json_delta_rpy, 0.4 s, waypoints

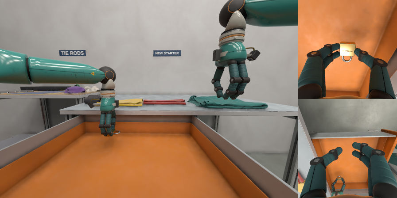R 504 -244 260, -1 0 -100, -100 -1 1, 24, tips 0 -21 146, 12 20 147, -12 20 146. L 597 170 90, 0 -1 -100, 100 1 0, 34, tips 0 26 145, 12 -25 146, -12 -25 146. Base. Head 0 9. Camera 184 0 290, 99 0 -15, 0 -100 0

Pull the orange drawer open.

{"right": {"position": {"x": 0.1, "y": -0.2, "z": -0.5}, "thumb": {"thumb_x": 0.0, "thumb_y": -0.7, "thumb_z": 0.1}, "index": {"index_x": 0.0, "index_y": 0.1, "index_z": -0.1}, "middle": {"middle_x": 0.0, "middle_y": 0.0, "middle_z": -0.3}}, "left": {"position": {"x": 3.6, "y": 1.7, "z": -40.7}, "rotation": {"roll": 0.0, "pitch": -0.3, "yaw": -0.5}, "grip": 0.16, "thumb": {"thumb_x": 0.0, "thumb_y": -25.6, "thumb_z": -9.4}, "index": {"index_x": 0.0, "index_y": 20.0, "index_z": -6.9}, "middle": {"middle_x": 0.0, "middle_y": 18.5, "middle_z": -5.5}}, "base": {"forward": -0.2, "left": 0.2, "turn_left": 0.0}, "head": {"pan": -0.1, "tilt": 0.0}}
